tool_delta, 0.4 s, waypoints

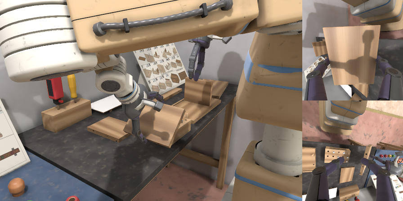R 135 188 717, -19 94 -29, -41 -35 -84, 42, tips 0 -30 146, 0 29 147. L 5 299 626, 39 73 56, -41 68 -61, 112, tips 0 65 146, 0 -63 147. Base. Camera 430, 0 36 93, 100 0 0

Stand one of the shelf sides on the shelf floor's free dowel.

R513547500491499514501t500500500i500500500 L533442511542500501485t500483503i500526502
